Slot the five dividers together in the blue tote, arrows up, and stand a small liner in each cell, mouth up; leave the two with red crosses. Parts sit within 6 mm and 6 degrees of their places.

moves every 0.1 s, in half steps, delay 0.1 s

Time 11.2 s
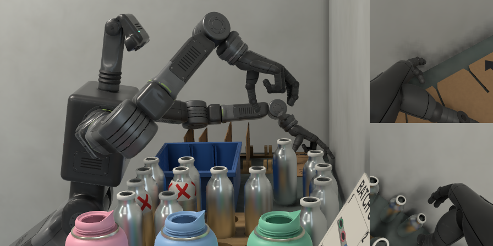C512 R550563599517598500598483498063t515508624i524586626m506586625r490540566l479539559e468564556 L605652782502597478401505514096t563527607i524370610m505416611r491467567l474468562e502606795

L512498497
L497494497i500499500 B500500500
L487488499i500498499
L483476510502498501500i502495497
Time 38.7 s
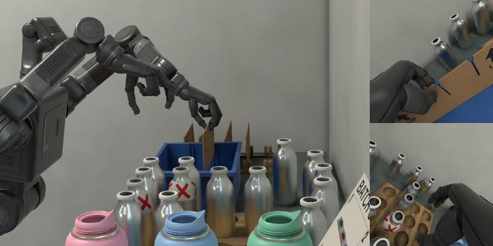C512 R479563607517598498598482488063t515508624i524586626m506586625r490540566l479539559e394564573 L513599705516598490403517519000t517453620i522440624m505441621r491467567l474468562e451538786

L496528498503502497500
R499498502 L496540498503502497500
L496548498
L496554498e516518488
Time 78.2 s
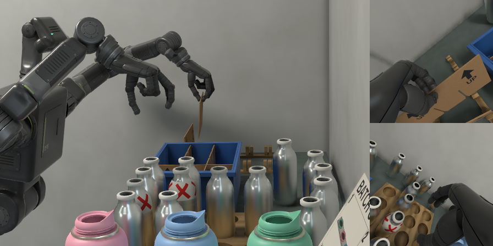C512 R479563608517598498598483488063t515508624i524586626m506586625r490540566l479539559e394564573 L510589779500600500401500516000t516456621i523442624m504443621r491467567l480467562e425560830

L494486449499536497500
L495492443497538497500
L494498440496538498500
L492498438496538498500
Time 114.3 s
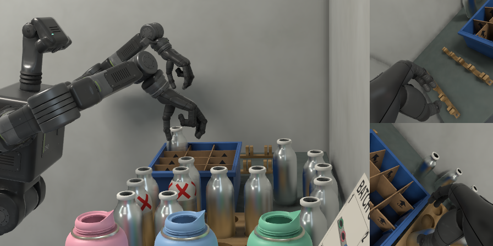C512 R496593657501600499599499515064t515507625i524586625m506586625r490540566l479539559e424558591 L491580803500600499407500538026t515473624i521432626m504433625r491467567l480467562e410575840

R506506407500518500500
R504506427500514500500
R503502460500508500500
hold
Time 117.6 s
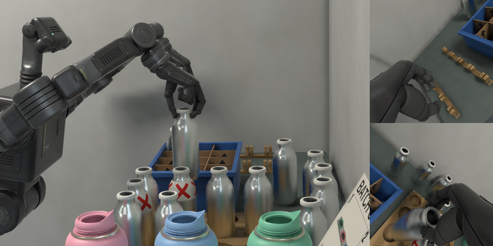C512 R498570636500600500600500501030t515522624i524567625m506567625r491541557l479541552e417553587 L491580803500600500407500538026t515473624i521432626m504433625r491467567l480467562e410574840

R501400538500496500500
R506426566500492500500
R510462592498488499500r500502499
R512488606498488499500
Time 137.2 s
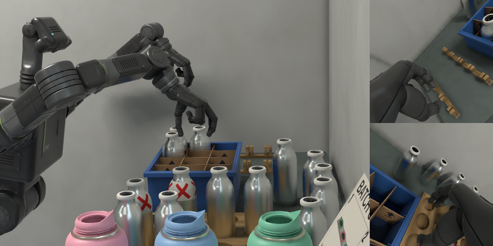C512 R505591654501600499599499484064t515507625i524586625m506586625r490540566l479539560e426547598 L491580803500600500407500538026t515473624i521432626m504433625r491467567l480467562e410574840

R527506398500516500500e484516476
R528506397500516500500e487512481
R528506397500514500500
R528508397500514500500
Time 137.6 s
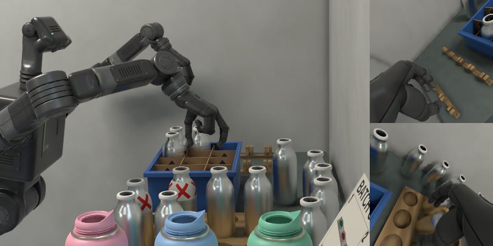C512 R511593632501600500596499473064t515507625i524586625m506586625r490540566l479539560e422551592 L491580803500600499407500538026t515473624i521432626m504433625r491467567l480467562e410574840

R526508407500514500500
R522510420500512500500
R515506446500508500500
R504502476
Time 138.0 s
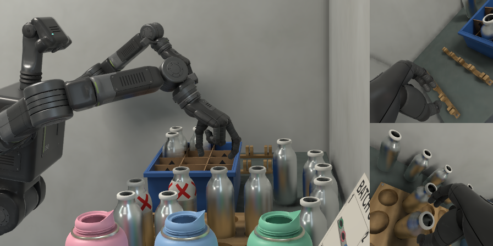C512 R517595614500600500594500465064t515507625i524586625m506586625r490540566l479539560e422555590 L491580803500600500407500538026t515473624i521432626m504433625r491467567l480467562e410574840

hold
hold
hold
hold
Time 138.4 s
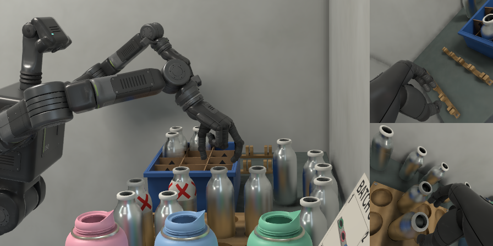C512 R518596609500600500593500462064t515507625i524586625m506586625r490540566l479539560e422556589 L491580803500600500407500538026t515473624i521432626m504433625r491467567l480467562e410574840

hold
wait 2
R497522501t500504500i500495500m500495500
R497544501
R498554499i500495500m500495500
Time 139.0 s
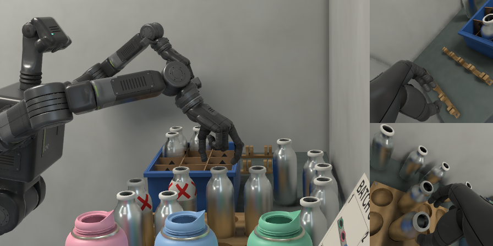C512 R518599609500600500593500462060t515509625i524584625m506584625r490540566l479539560e422556589 L491580803500600499407500538026t515473624i521432626m504433625r491467567l480467562e410574840

R499544497t500504500i500495500m500495500
R496528498i500495500m500495500
Rt500504500i500495500m500495500
R498496499t500504500i500495500m500495500
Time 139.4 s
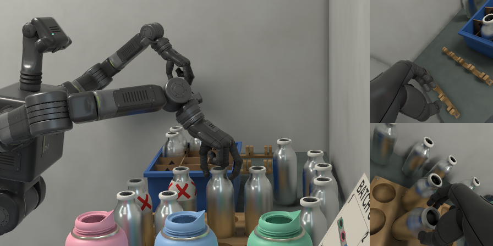C512 R518607609500600500593500462049t515513625i524578625m506578625r490540566l479539560e422560588 L491580803500600500407500538026t515473624i521432626m504433625r491467567l480467562e410574840

Rt500504500i500495500m500495500
Rt500504500i500495500m500495500
Rt500505500i500495500m500495500
Rt500505500i500495500m500495500
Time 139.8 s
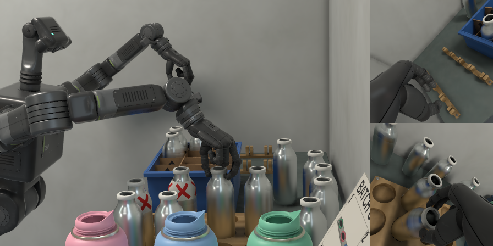C512 R518607609500600500593500462039t515518625i524572626m506572625r490540566l479539560e422560588 L491580803500600500407500538026t515473624i521432626m504433625r491467567l480467562e410574840

Rt500505500i500495500m500495500
R498500499t500505500i500495500m500495500
Rt500502500i500499500m500499500
Rt500508498i500498499m500497498r500500499
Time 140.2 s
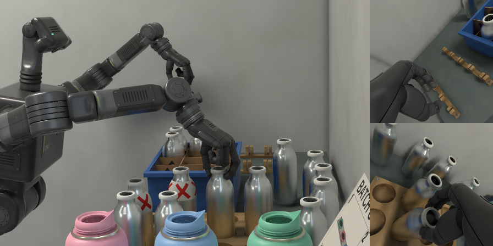C512 R518607609500600500593500462032t515520625i524567626m506568626r490540566l479539560e422560588 L491580803500600500407500538026t515473624i521432626m504433625r491467567l480467562e410574840

Rt500514497i499495499m500495498r500500497l500500497
Rt501517496i499493498m500493497l501500497
Rt501515497m500492497r500500497
R496480498t501515497i499492498m500491497r500500497l501501498
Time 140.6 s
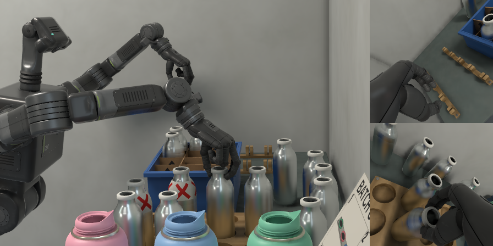C512 R518607609500600500593500462030t515522624i524567626m506568625r490540564l479539557e422560588 L491580803500600500407500538026t515473624i521432626m504433625r491467567l480467562e410574840

R496450498r500500497l501500498e499476508
R498414499i499493498r500500497l500500498e496464514
R497394501r500500497l500500498e502460521
R498386499e505462524
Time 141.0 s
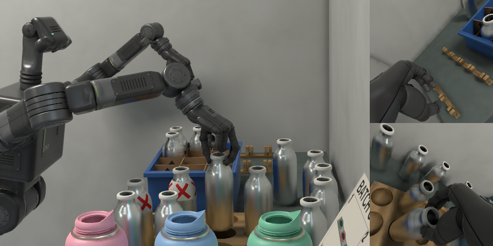C512 R518595609500600500593500462030t515522624i524567625m506568625r490540560l479539555e421556589 L491580803500600500407500538026t515473624i521432626m504433625r491467567l480467562e410574840

R500384500r500501497l500501498e507458529
R498386499e509458534
R496386498e511456540
R493392510r499501499l500501499
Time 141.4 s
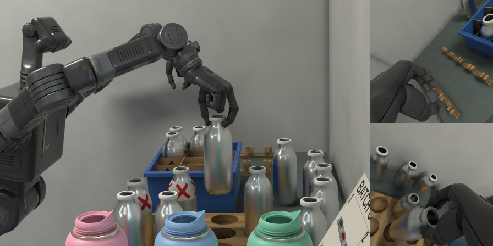C512 R518571609500600500593500462030t515522624i524567625m506568625r491541557l479540552e423547595 L491580803500600500407500538026t515473624i521432626m504433625r491467567l480467562e410574840

R485398528498496499500
R476422555498490499500
R465456579500486500500r500502499l500501499
R460484596500482500500
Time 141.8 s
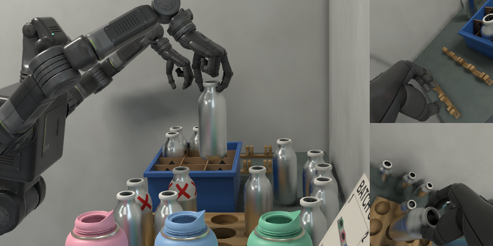C512 R515553618500600499594500467030t515522624i524567625m506568625r490541557l478541552e424539603 L491580803500600500407500538026t515473624i521432626m504433625r491467567l480467562e410574840

R457494601500480500500
R456496601502482501500
R456498601502482501500
R458498600500482500500e497482516
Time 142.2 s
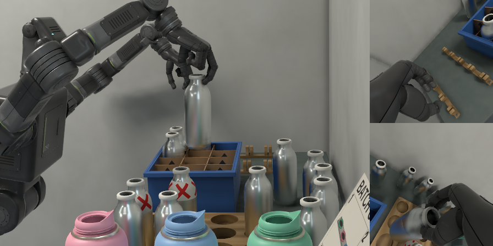C512 R506552639500600500598500480030t515522624i524567625m506568625r490543556l478542551e422536604 L491580803500600500407500538026t515473624i521432626m504433625r491467567l480467562e410574840

R457500601500480500500e499480522
R457502601502480501500
R458508600502482501500
R458512600502482501500
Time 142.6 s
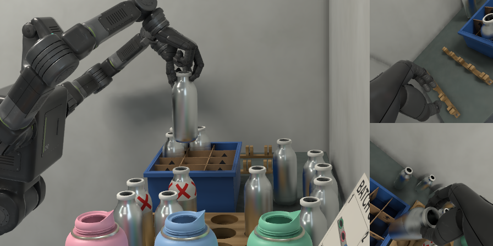C512 R498553662500600499600500494030t515522624i524567625m506568625r490543556l478542551e422532608 L491580803500600500407500538026t515473624i521432626m504433625r491467567l480467562e410574840

R457520597502482501500
R457524597500482500500t502515497
R458526595500482500500e514488537
R465532581502484501500e513492530
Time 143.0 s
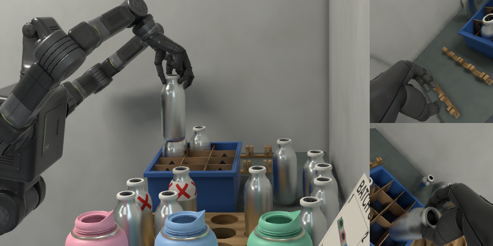C512 R489558683500600499600500507030t516522624i524567625m506568625r490543556l478542551e425530614 L491580803500600500407500538026t515473624i521432626m504433625r491467567l480467562e410574840

R476542555502490501500e513502519
R486540527
R494520508
hold
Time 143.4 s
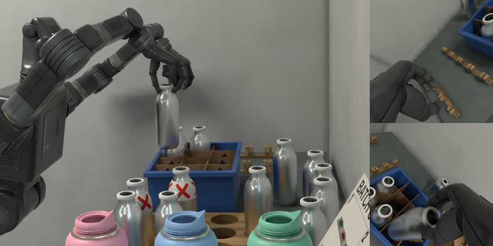C512 R485566694500600500599500513029t516522625i524567625m506567625r490543556l478542551e428530618 L491580803500600500407500538026t515473624i521432626m504433625r491467567l480467562e410574840

R496496498501498498500
hold
R497496497500500500500
R497508497498500499500
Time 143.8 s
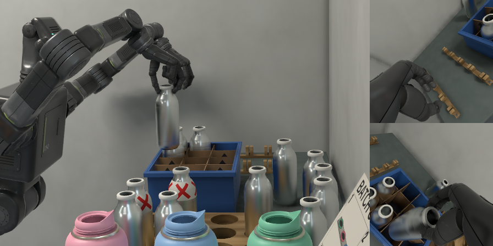C512 R485566694500600500599500514029t516522625i524567625m506567625r490543556l478542551e428530618 L491580803500600500407500538026t515473624i521432626m504433625r491467567l480467562e410574840

R493526495493500495500
R493542495493500495500
R495546498497500497500
R496554498
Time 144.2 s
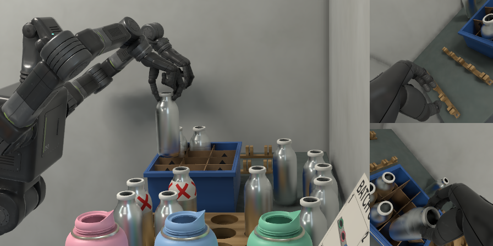C512 R484571693503600497599498514029t516522625i524567625m506567625r490543556l478542551e428531618 L491580803500600499407500538026t515473624i521432626m504433625r491467567l480467562e410574840

R497562497
R497574497e514518498
R497588497
R498590499
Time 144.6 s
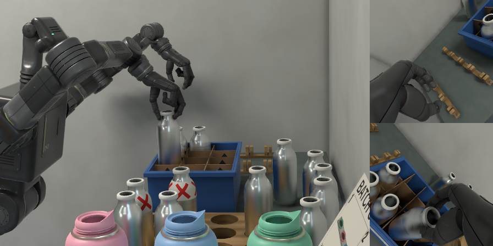C512 R484588693503600496599498514029t516522625i524567625m506567625r490543556l478542551e431535616 L491580803500600500407500538026t515473624i521432626m504433625r491467567l480467562e410574840

R498580499
R498560499
R496540498
R496522498
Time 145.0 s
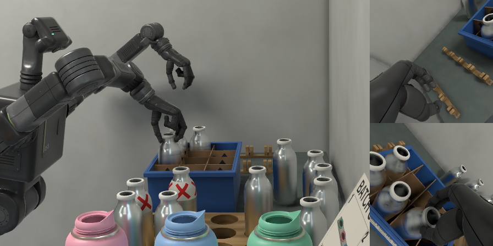C512 R484604693503600496599498514029t516522625i524567625m506567625r490543556l478542551e436541616 L491580803500600500407500538026t515473624i521432626m504433625r491467567l480467562e410574840

R496508498
hold
hold
hold
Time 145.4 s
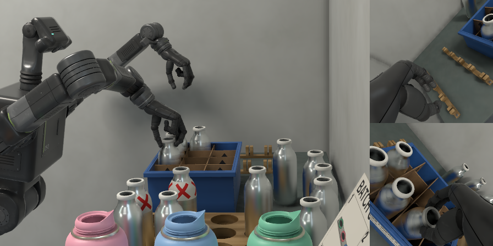C512 R484606693503600496599497514029t516522625i524567625m506567625r490543556l478542551e437543616 L491580803500600500407500538026t515473624i521432626m504433625r491467567l480467562e410574840

Rt496488500i500504500m500503500
Ri499505500m501503499
Rt497488499
Rt498490499i500506500m501504499
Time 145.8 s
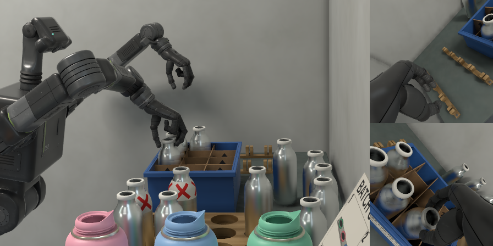C512 R484606693503600496599497514041t513513625i523570625m507569625r490543556l478542551e437543616 L491580803500600499407500538026t515473624i521432626m504433625r491467567l480467562e410574840

Rt499497500i501506501m500505501
Rt500501501i501506501m500505501
Rt500503500i500506500m499506501
Rt500502500i498504500m498505501
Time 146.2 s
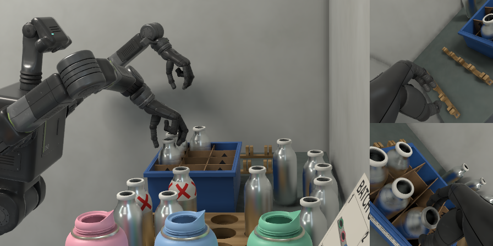C512 R484606693503600496599497514052t512509625i524577626m507575625r490543556l478542551e437543616 L491580803500600500407500538026t515473624i521432626m504433625r491467567l480467562e410574840

Ri498504499m498505500
Ri498504500m498505500
Rm499504500
Rm499504500
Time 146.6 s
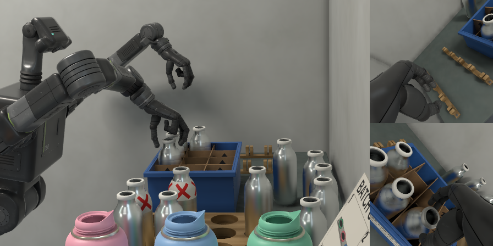C512 R484606693503600496599497514056t512510624i522583626m505581625r490543556l478542551e437543616 L491580803500600500407500538026t515473624i521432626m504433625r491467567l480467562e410574840

R498492499t503498500i502502500m502504500r500498507l501498506
R499464497t503497500i502503500m502504500
R497434492e477470497
R491430461500506500500
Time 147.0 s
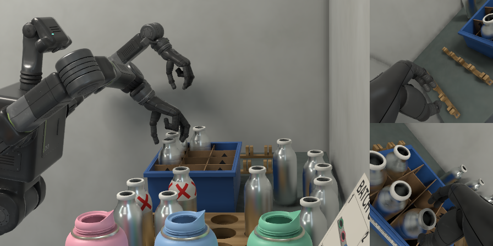C512 R484602693503600496599498514062t515508624i523585626m506586626r490541562l479540556e436542616 L491580803500600500407500538026t515473624i521432626m504433625r491467567l480467562e410574840

R485444426500510500500r500500502l500500502
R483466399502512501500r500500502
R483482390502512501500r500500502
R482488387500512500500r500500502l500499501e437520424
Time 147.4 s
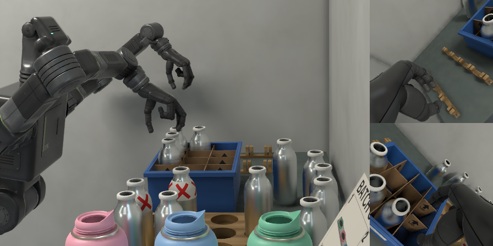C512 R482592677503600497600497507064t515507624i523586626m506587626r490541564l479540558e426539605 L491580803500600499407500538026t515473624i521432626m504433625r491467567l480467562e410574840

R479488388500514500500e433522429
R479490388500514500500r500499501e431530433
R480492386502514501500e430536436
R482496387501514503500
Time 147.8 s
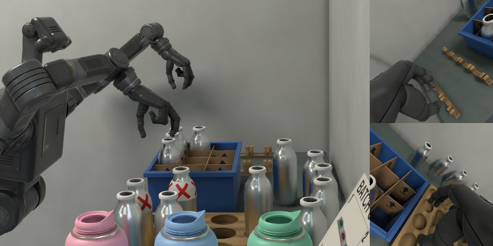C512 R478590653503600497600497497064t515507624i523586626m506587626r490540566l478539559e412544589 L491580803500600499407500538026t515473624i521432626m504433625r491467567l480467562e410574840

R482496387499514502500
R482500387500514500500
R480500386500514500500
R479504388500514500500
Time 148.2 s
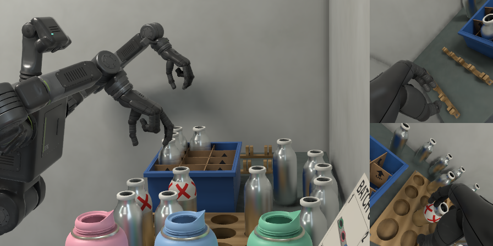C512 R474590629502600498599498487064t515507624i523586626m506587626r490540566l478539559e398555577 L491580803500600499407500538026t515473624i521432626m504433625r491467567l480467562e410574840

R481506389500512500500e437546474
R483508390500512500500
R483508390500514500500
R482510387499514502500
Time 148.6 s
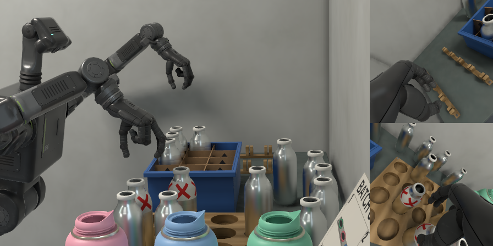C512 R471592606501600499597498478064t515507624i523586626m506587626r490540566l478539559e384566571 L491580803500600499407500538026t515473624i521432626m504433625r491467567l480467562e410575840

R482508387501514503500
R481508389502514501500
R482508392500514500500
R484508403500512500500
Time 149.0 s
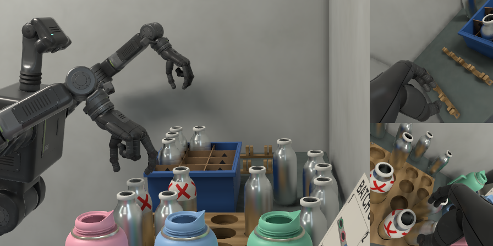C512 R467594582500600500595500468064t515507624i523586626m506587626r490540566l478539559e375575569 L491580803500600500407500538026t515473624i521432626m504433625r491467567l480467562e410575840

R486508422500510500500
R493504456
R498500486
hold
